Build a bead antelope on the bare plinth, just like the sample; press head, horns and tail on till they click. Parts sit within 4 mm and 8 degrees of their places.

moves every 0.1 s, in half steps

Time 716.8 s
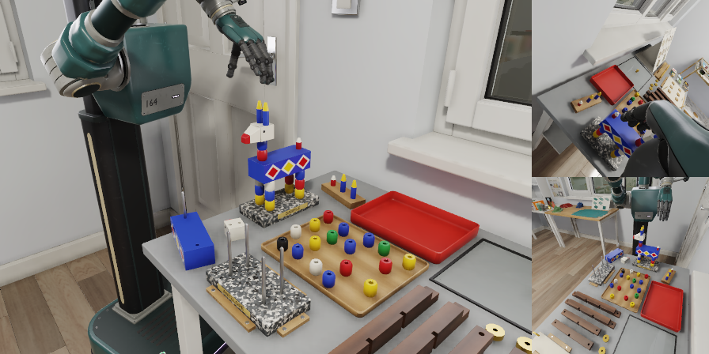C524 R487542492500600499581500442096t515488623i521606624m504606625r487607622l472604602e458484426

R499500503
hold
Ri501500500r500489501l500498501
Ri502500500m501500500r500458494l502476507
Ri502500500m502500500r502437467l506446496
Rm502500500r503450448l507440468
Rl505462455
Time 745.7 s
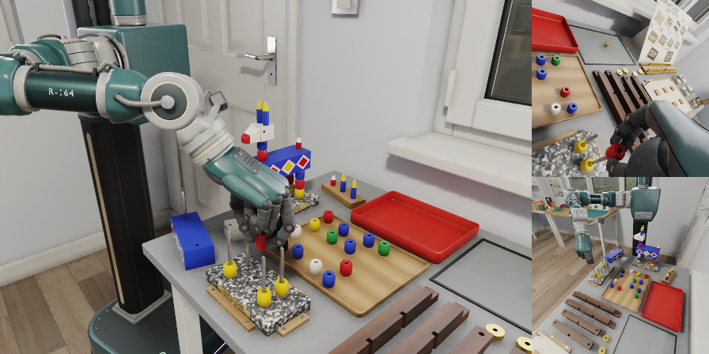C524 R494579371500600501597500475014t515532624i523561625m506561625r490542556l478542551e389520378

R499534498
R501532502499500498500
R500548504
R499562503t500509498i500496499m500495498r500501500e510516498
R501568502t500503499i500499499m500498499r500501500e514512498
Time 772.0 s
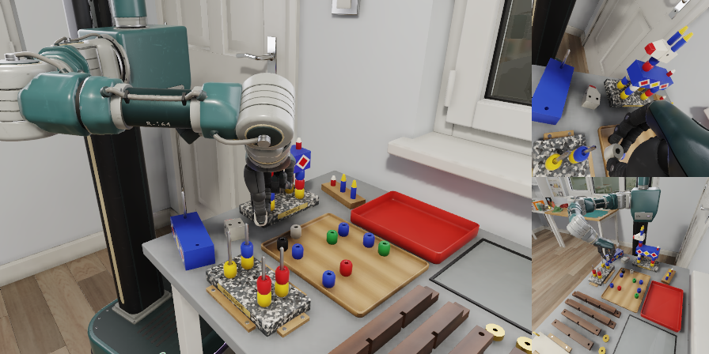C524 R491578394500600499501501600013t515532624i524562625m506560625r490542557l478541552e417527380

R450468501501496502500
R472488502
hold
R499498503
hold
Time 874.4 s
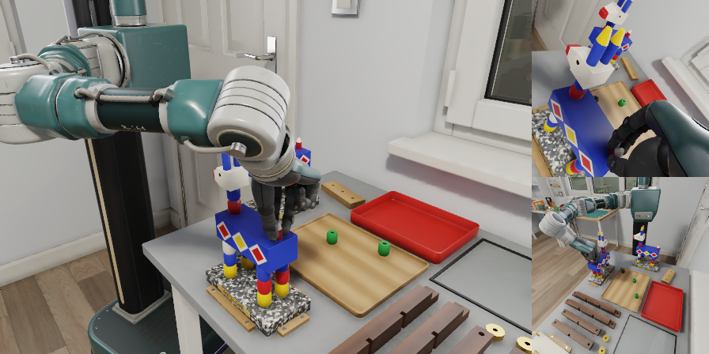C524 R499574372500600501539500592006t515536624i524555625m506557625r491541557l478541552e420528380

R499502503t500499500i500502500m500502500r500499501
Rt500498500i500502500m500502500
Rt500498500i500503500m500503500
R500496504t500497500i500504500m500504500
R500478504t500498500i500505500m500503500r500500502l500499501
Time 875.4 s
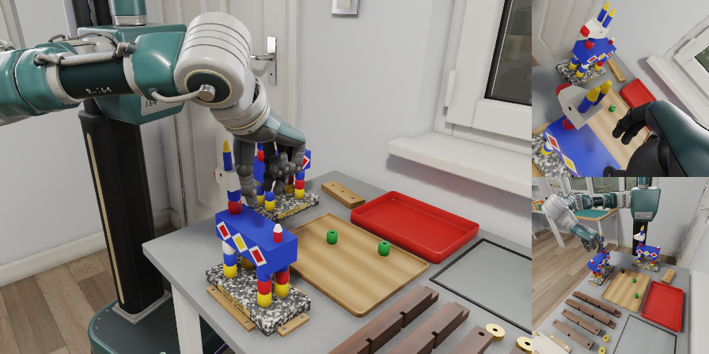C524 R495562377500600500553500585036t515522624i524573625m506573626r491540563l478540556e408523378

R451456565500540500500r500500502l500500502
R451458565500538500500t500498500e410486502
R457470555502534499500r499501502l501499503e427488505
R467484544502526499500
R481496526503514501500
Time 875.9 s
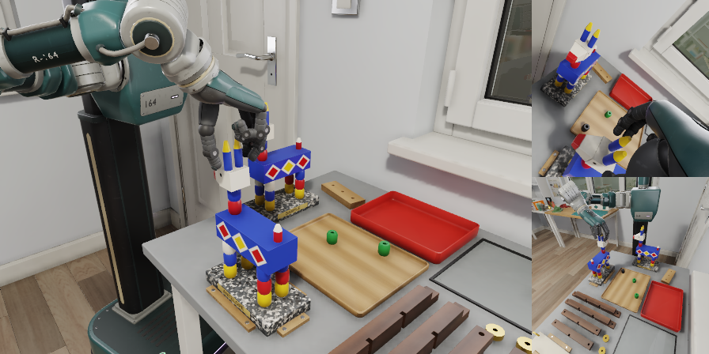C524 R483554392500600500577500563046t515517624i524577625m506577626r490540566l479539560e388520379

hold
hold
R501498502500500500500
R499500503
R501512502
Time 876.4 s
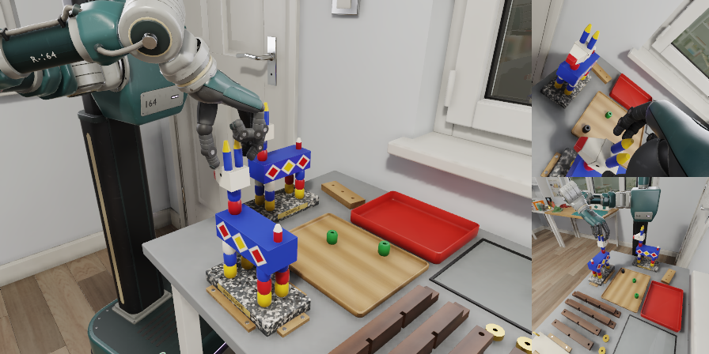C524 R483554392500600501578500563046t515517624i524577625m506577626r490540566l479539560e387520379

R502526504498502501500t500503500i500497500m500497500
R502532504i500498500m500498499
R501530502t500510499i499495500m500495499r500500498l500501498
R499518503t500501500i500499500m500499500r500500499l500501500
R499506503t500508499i499495499m500495499r500500499l500500499
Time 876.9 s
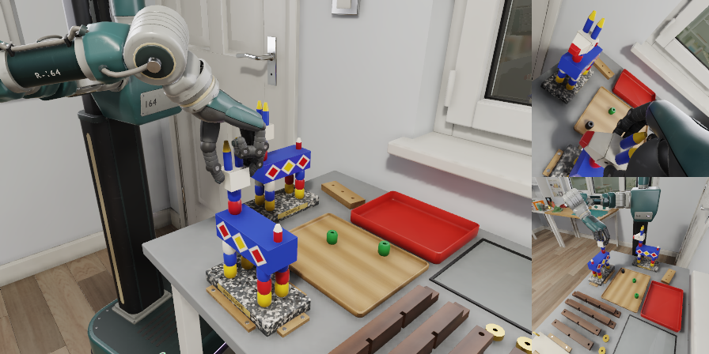C524 R483561392499600500578501562035t515523624i523573625m506573625r490540565l479539559e386523378

R499500503499500498500t500497501i501500500m500500501r500500501l500500501
Rt500498500i500498500m500498500
Rt500503500
Rt501513497i499495499m500495498r500500497l501500498
Rt502520495i499491498m500492497
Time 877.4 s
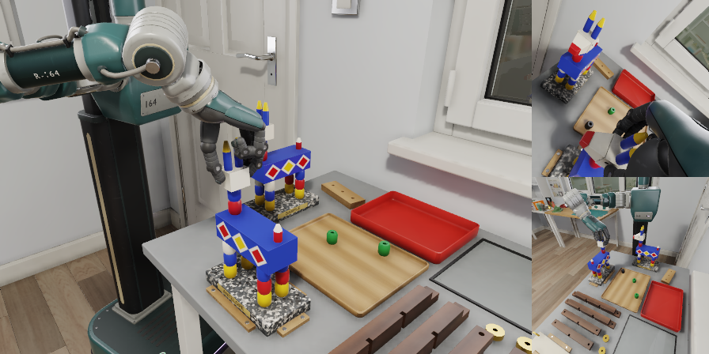C524 R483561392500600500578500562032t515524624i524571625m506571625r490540565l479539558e386523378

Rt502519495i499490498m500491497r500500497l501500497
Rt501519495i499489498m500489497r500500497l501500497
hold
Rr500500497l500500498
Rm499490497r500500497l500500498
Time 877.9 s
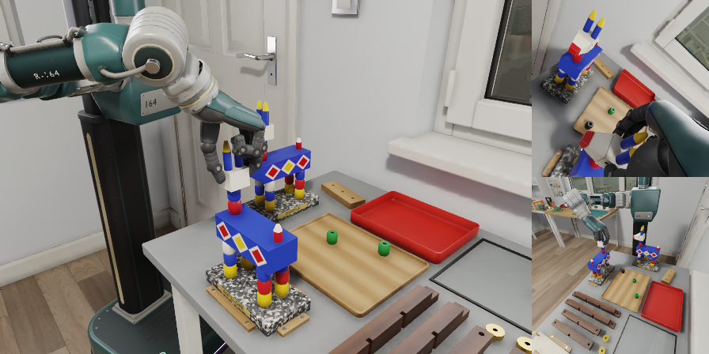C524 R483561392500600500578500562031t515525624i524570625m507570625r490540561l479539555e386523378

Rt501515497i499493499m499493498r500500498
Rt500505499i500498499m500498499r500500501l501500500
Rt500499500i500501500m501500500l500500502
Rt500499500i500501500m501501500
Rt500498500i500502500m500502500l500500501
Rt500498500i500502500m500502500
Rt500497500i500503500m500503500
Ri500502500m500502500r500500502l501500501
Rt500498500l500500502
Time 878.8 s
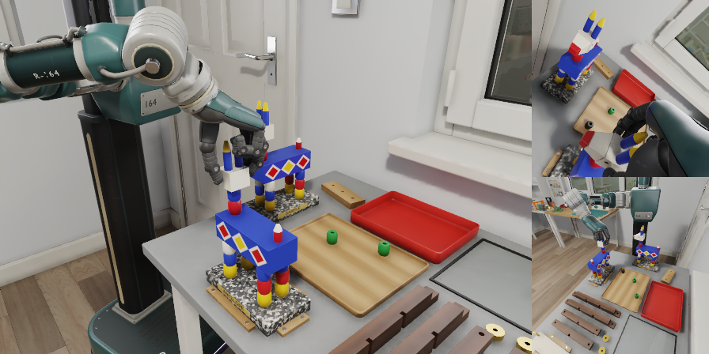C524 R483561392500600500578500562040t515520624i524575625m507575625r490540561l479540555e386523378

Rr500501503l500499502
R500494504t500499500r500500502l500500502
R500474504r500500502
R500450504r500500502l501500502
R499428503e510474502
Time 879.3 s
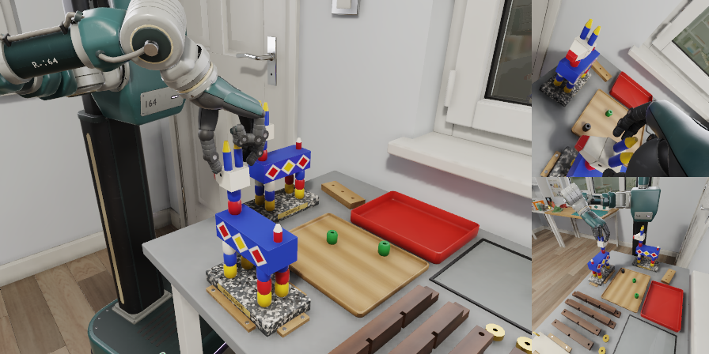C524 R483556392500600500578500562041t515519624i524575625m507575625r490540565l479539558e387522379

R498416501l500500501e512468503
R491414495
R483420486
R470420474i500499500m500499500
R463418467
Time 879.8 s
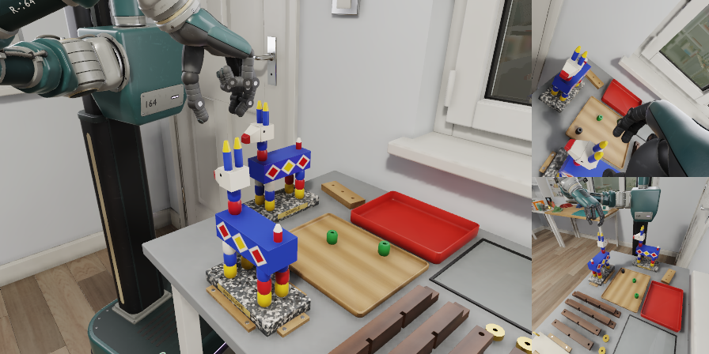C524 R480536389500600500578500562041t515519624i524575625m507575625r490540566l478539559e388515379

R464430470
R472448478
R486472489
hold
hold
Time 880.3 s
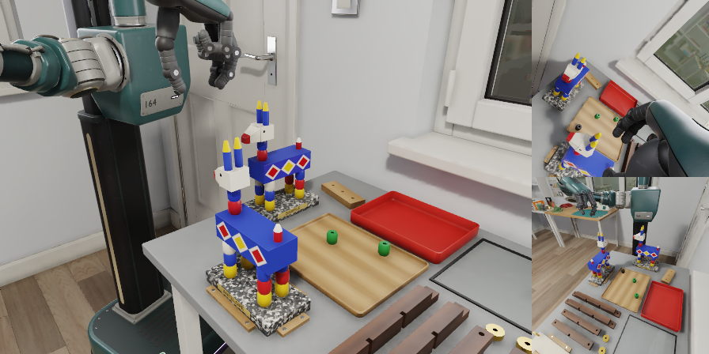C524 R474524383500600500578500562040t515519624i524574625m507574625r490540566l478539559e387513380

hold
hold
hold
hold
hold
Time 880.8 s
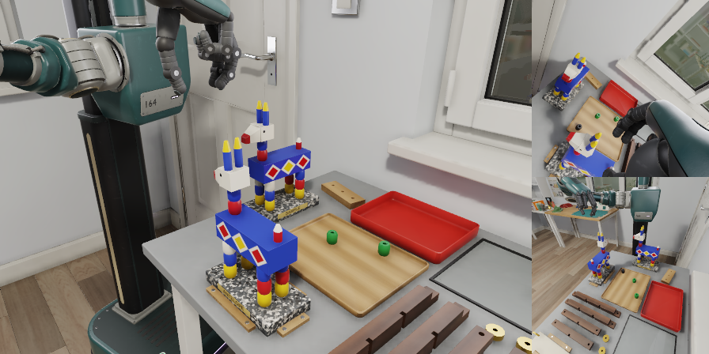C524 R474525383500600500578500562040t515519624i524574625m507574625r490540566l478539559e387513380

hold
hold
hold
hold
hold
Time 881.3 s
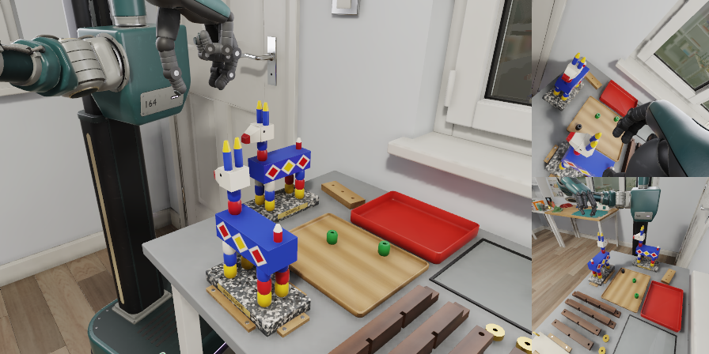C524 R474525383500600500578500562040t515519624i524574625m507574625r490540566l478539559e387513380

done
